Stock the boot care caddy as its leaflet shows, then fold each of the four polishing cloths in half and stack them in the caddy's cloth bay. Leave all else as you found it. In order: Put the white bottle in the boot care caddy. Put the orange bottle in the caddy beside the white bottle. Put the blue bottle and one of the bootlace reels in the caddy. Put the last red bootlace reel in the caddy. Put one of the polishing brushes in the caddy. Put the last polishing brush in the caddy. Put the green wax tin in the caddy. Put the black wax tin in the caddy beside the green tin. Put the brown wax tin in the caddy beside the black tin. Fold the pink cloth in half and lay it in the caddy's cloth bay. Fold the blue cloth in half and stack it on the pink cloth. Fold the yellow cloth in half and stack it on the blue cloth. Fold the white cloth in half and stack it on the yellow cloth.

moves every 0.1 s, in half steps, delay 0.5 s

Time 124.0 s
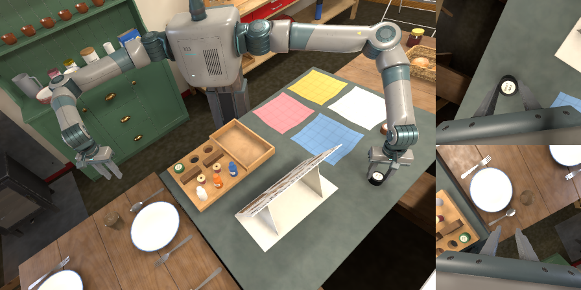C549 R352695391500600500400500502040e311624466 L626741385500600501404500528052e624626456

L495484505
L492466510
L486438520
L478416528500502500500
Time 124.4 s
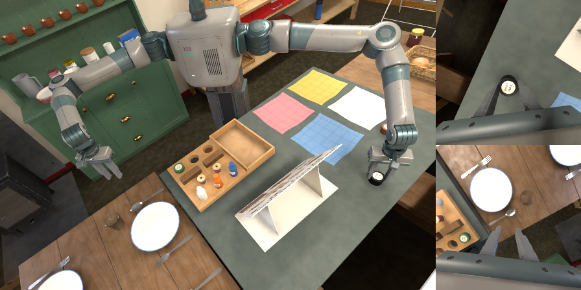C549 R352695391500600500400500502040e311624466 L626741385500600500404500528052e624626456

L462408540500504500500
L446410550500508500500
L428426562500512500500
L414438570500516500500
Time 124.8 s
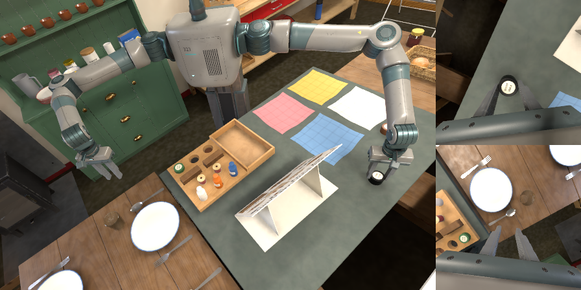C549 R352695391500600500400500502040e311624466 L626738386500600500404500528052e626625459

L404448574500518502500
Re503500497 L400452575500518502500e506502554
L399452577500518502500e506506550
L398454575500518502500e504506542
